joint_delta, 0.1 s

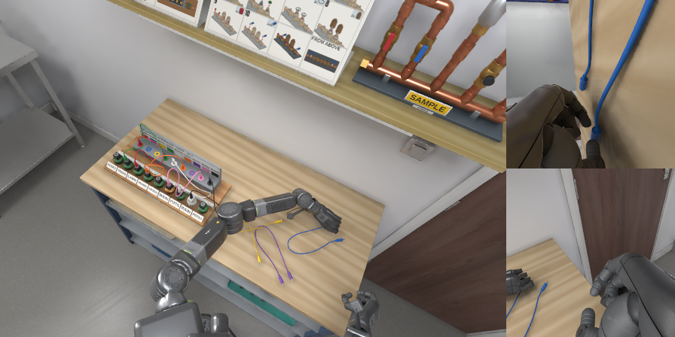R joints 74 12 -33 101 41 -93 77, 573 11 1083, 12 67 -73, 98 -18 0, 8, tips 17 31 106, 18 63 108, 6 43 74, -10 40 66, -22 39 59. L joints 75 37 -56 47 109 -47 -115, 752 302 870, 76 3 -65, -9 99 -5, 8, tips 17 -31 106, 18 -64 108, 6 -43 74, -10 -40 66, -22 -39 60. Torso joints 219. Base. Camera 116 -18 2035, 28 49 -83, 93 -35 10

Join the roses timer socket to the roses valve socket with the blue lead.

R500500500500500500500501t500500500i499500500m500500500r500500500l500500500 L496497502496500502498501t500500501i499500500m500500499r500500500l500500500 B500500500
